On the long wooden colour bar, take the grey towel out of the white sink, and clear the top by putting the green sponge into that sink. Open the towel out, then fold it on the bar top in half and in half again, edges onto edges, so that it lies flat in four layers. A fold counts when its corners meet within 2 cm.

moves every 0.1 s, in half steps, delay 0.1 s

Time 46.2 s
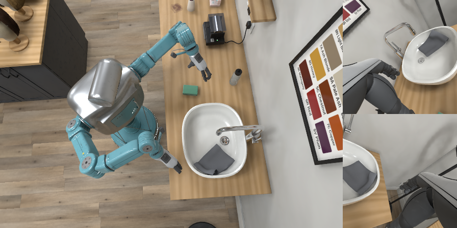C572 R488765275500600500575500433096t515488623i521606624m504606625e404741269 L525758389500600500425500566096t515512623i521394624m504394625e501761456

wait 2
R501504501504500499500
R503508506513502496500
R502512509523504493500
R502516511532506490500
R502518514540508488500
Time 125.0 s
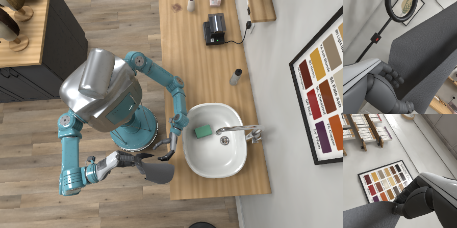C572 R462693269588547499542422546000t513540625i521547624m503550626e376750251 L468789287411508455456504589044t515483624i521424625m504424625e493815398

L470502484
L481502490
L492500497
hold
hold
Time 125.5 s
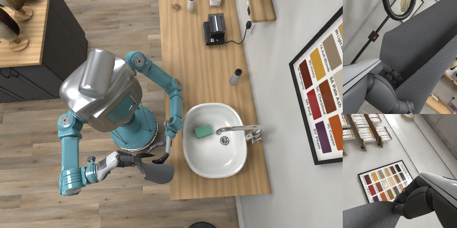C572 R462693269588547499542422546000t513540625i521547624m503550626e376750251 L462789284411508455455505589044t515483624i521424625m504424625e491816395

hold
hold
hold
hold
hold
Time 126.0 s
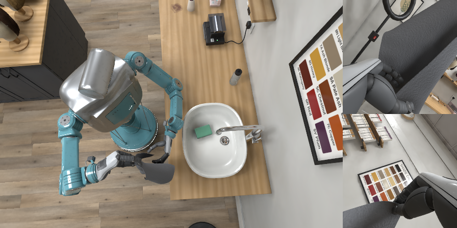C572 R462693269588547499542422546000t513540625i521547624m503550626e376750251 L462789284411508455455505589044t515483624i521424625m504424625e491816395

hold
hold
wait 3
L501500499t500495500i500505500m500505500
L501502499
L501502499t500495500i500505500m500505500
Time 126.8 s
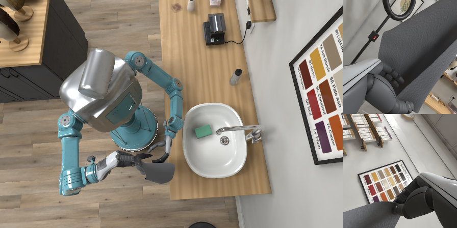C572 R462693269588547499542422546000t513540625i521547624m503550626e376750251 L462789284411508455455505589042t515482624i521425625m504425625e491816395

L501502499t500496500i500505500m500505500
L501500499t500496500i500505500m500505500
L501500499i500505500m500505500
L501500499t500496500i500505500m500505500
Lt500496500i500505500m500505500
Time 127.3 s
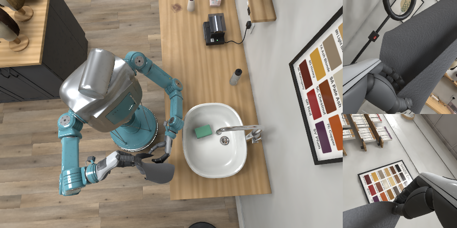C572 R462693269588547499542422546000t513540625i521547624m503550626e376750251 L462790284411508455455505589027t515475624i521433625m504433625e491816394

Lt500496500i500505500m500505500
Lt500496500i500505500m500505500
Lt500496500i500505500m500505500
Lt500496500i500505500m500505500
Lt500496500i500505500m500505500
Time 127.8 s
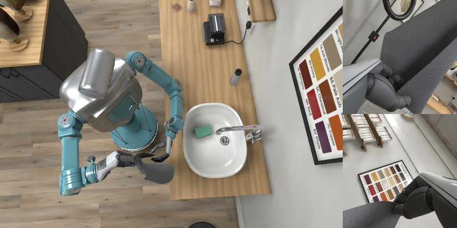C572 R462693269588547499542422546000t513540625i521547624m503550626e376750251 L463790284411508455455505589013t516469624i521441625m504441625e491816394

Lt500495500i500505500m500505500
Lt499495500i500506500m500505500
L501500501t499495500i500506500m500505500
R503502506501500501500 L508494515502498496500t500495500i500506499m500505500e515490516
R505504514503500503500 L515486532500498492500t500494500m500505500e525484531
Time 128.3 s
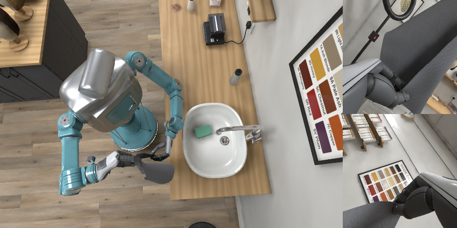C572 R462693269588547499542422546000t513540625i521547624m503550626e376750251 L463790284411508455455505589000t515463625i521448626m504448626e491816394

R507506526504500504500 L527476551501496489500t501491497i499507497m500503498
R507510532505500506500 L535470566501494486500t502476490i497517492m501509495
R508512536507500507500 L541464579502492482500t505463481i496526487m501513492
R511512539506500510500 L542462586503492479500t506459478i495528485m501515492
R512512543506500510500 L545458589503492479500
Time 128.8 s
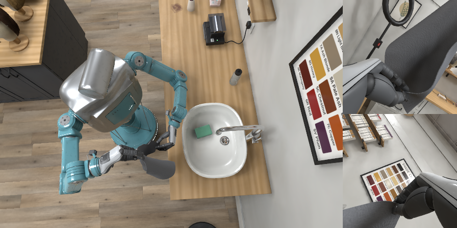C572 R464695275586551501546422543000t513540625i521547624m503550626e376749251 L471784298415519451451509587000t515463625i523451625m505451625e499810408

R512514543508500509500e503486503 L545458589503492479500
R511514539508502509500 L545460589503492479500m500513492
R511512539506502510500 L545460589501492480500
R510514542506500510500 L545460589501492480500t506458478
R510514542508500509500 L546460588503492479500m501513492
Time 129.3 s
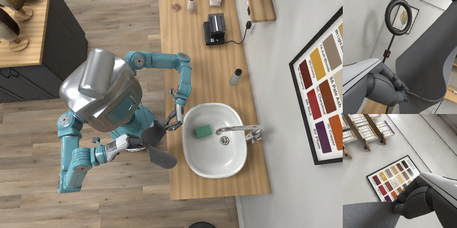C572 R467699285581558503553424538000t513540625i521547624m503550626e378745252 L482774319424535445447516583000t514463625i522451625m504452625e505798432

R510514542508502509500 L546460588503492479500
R509512540506502510500 L546460588503492479500
R511512539506502510500 L543462587503492479500
R512512540508500509500 L543462585501492480500e465462566
R511514539508500509500 L543462585501492480500e470500538
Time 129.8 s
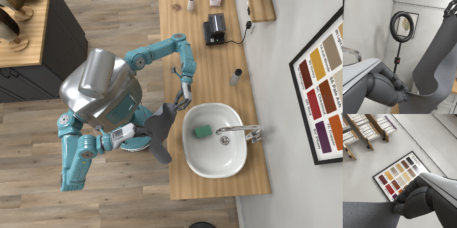C572 R469702296576565506560427532000t514540625i521547625m503550626e382742254 L495764343437550440444525579000t514463625i522451625m504452625e500781456

R512516538506502510500 L546462588503492479500
R516518542506502510500 L550466589503490479500
R517524546508502509500 L553472589503490479500
R523536549508502509500 L557482585507486481500
R527546551509504510500 L561492580512478481500
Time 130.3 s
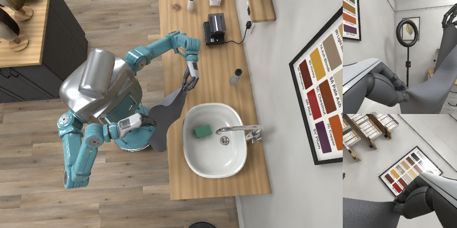C572 R473708309569571510567431526000t514541625i521548625m503550626e388739257 L509755368456563436444536574000t514463625i522451625m504452625e494786461

R532556554511508509500 L564504577515474481500
R536562556511508509500 L567510575517474483500
R538564557511508509500e539506519 L567514572518474481500
R538566557511508509500 L567514572518474481500
R536566559511506509500 L567514572518472481500
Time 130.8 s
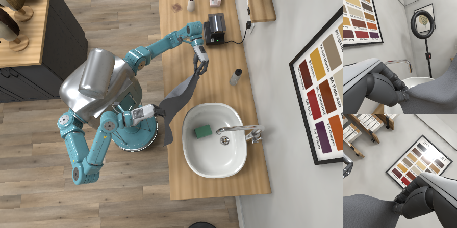C572 R482723323563576513575435515000t514541625i521548625m503550626e397741262 L526755388482577438435538566000t514463625i522451625m504452625e492788463

R538566560511506509500 L565514570517472480500
R541564558511508509500t506539478i497475486 L564516569517474480500
R538564557511508509500 L563516570517474483500e490502509
R538566557511508512500 L563514570517474480500
R535562554509506510500 L561512566517476480500
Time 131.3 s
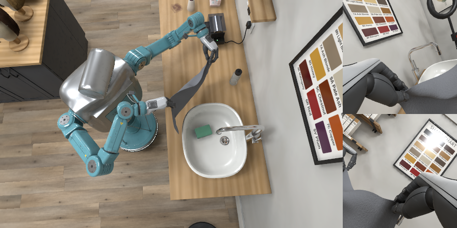C572 R492741339558580517581441504000t515541625i521549625m503550626e411746271 L544760408510586450427540555000t514463625i522451625m504452625e490789464

R523542535507504505500 L541508543511484488500
R509516513 L516504515504492496500
L500500500
hold
hold
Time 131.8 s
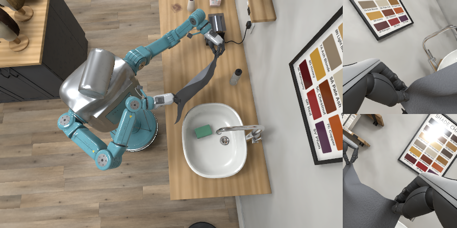C572 R497750347555581519583444499000t515541624i521549625m503549626e418749277 L553762417524588459424543549000t514463625i522451625m504452625e489790465

L500500500
hold
R506512510503502503500 L511502512503496495500
R522538534507506507500e524506530 L537508539509486489500
R532556551508506509500e529496541 L556514560514478485500
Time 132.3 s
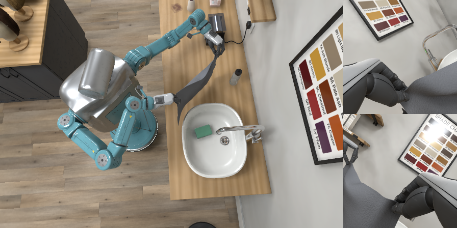C572 R497751348554582520583445498000t515541624i521549625m503549626e418750277 L554762418525588460424544549000t514463625i522451625m504452625e489790465

R534558553509506508500e524482542 L559514563514476482500
R529550544508506506500e519476539 L547512552512480484500
R521538532507506505500e514476533 L536508537511484488500
R513524521504504504500e507484520 L525504526507490493500
R505510509e502492509 L511502512504494496500
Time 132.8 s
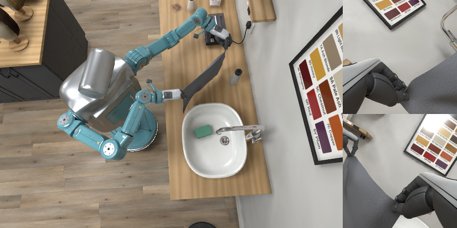C572 R505764360550584523587451490000t515542624i521549625m503549626e424746287 L568765433542587476422549540000t514463625i522451625m504452625e488791465

R501502501e500494503
hold
hold
hold
hold
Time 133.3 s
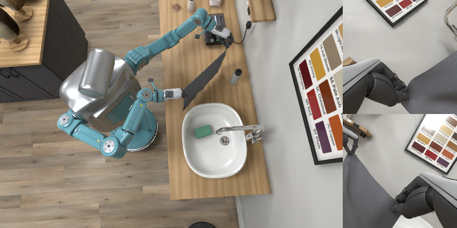C572 R505766361549584523587452489000t515542624i521549625m503549626e425745289 L569765434545587479422549539000t514463625i522451625m504452625e487791465

hold
hold
hold
hold
hold
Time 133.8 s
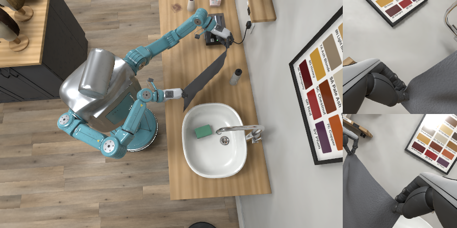C572 R505765361549584523587452489000t515542624i521549625m503549626e424745289 L569765434545587479422549539000t514463625i522451625m504452625e487791465

hold
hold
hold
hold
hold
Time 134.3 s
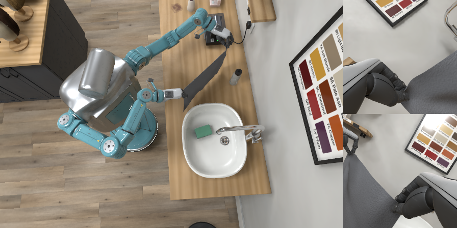C572 R505766361549584523587452489000t515542624i521549625m503549626e424745289 L569765434545587479422549539000t514463625i522451625m504452625e487791465

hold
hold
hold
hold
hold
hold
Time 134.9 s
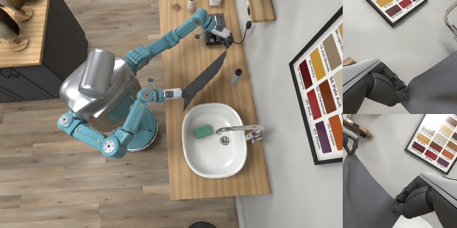C572 R505765361549584523587452489000t515542624i521549625m503549626e424745289 L569765434545587479422549539000t514463625i522451625m504452625e487791465

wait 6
R497518503501500504500e500492503 L497512503500500503500
R495536507500500508500e497482505 L495526507501500507500
R486544515502500514500e497472511 L486534515502500509500
R475544523507498520500e498480510 L473536524504498507500
R461542532513494523500e500500500 L460536536504498507500
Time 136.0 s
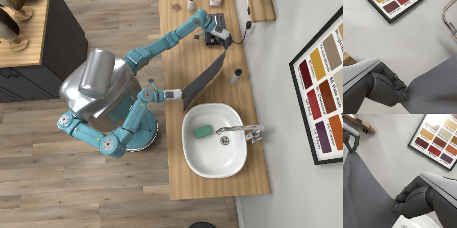C572 R504772363544587524590457489000t515542624i521549625m503550626e424741290 L568770436541589479420546539000t514463625i522451625m504452625e486794465

R455538540520490525500 L452536543505498509500
R454538541521488527500 L451538544507496507500
R454544541521488530500 L449544545507496507500
R455554540521492530500 L449554545508498512500
R455564540521494530500e511542503 L451564544509498516500
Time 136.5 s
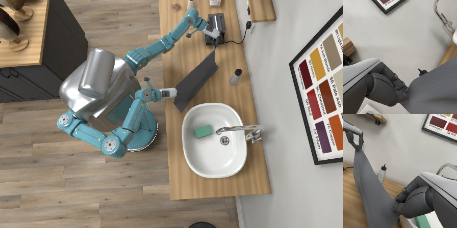C572 R492783373521589541598481492000t515543624i521550625m503550626e425746290 L555780447536592485417539539000t514463625i522450625m504452625e479803465

R457572539519496531500t505537479e511544506 L452572543510496518500
R460576539519498531500e510550505 L454576544510496518500
R461576537519498531500e509572508 L455578543513498518500
R460576536519498531500 L455576540512498516500
R460572536518498527500 L455572540508498515500
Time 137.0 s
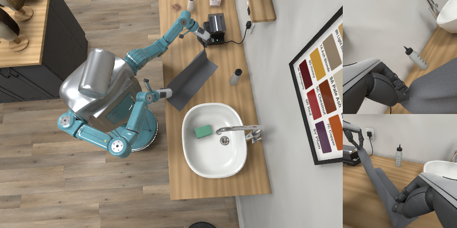C572 R479802385495582557599510494000t515543624i521550626m503550626e428760291 L542800459522597494411523540000t515463625i522450625m504452625e467812465

R461568535517498522500e498576510 L457568541505498512500
R461564535514498519500e491596511 L458566540504500510500
R461566535516498518500e482608516 L457564539501500510500
R461564535516498518500e473610521 L457562539500498508500
R461564535515498516500e466604525 L458562540501498507500
